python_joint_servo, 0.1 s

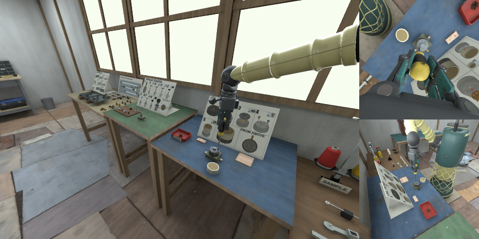R joints 146 28 35 98 -42 -70 133, 739 -185 223, 0 1 -100, 99 -10 0, 31. Torso joints 493. Base. Camera 141 4 551, 89 4 -46, 5 -100 0
arm.servo_j([2.545, 0.488, 0.612, 1.717, -0.738, -1.216, 2.322])
arm.gripper.move(0.031)
torso.move(0.493)
base.move(0.000, 0.000, 0.000)

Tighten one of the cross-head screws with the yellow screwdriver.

arm.servo_j([2.594, 0.408, 0.506, 1.723, -0.644, -1.159, 2.760])
arm.gripper.move(0.022)
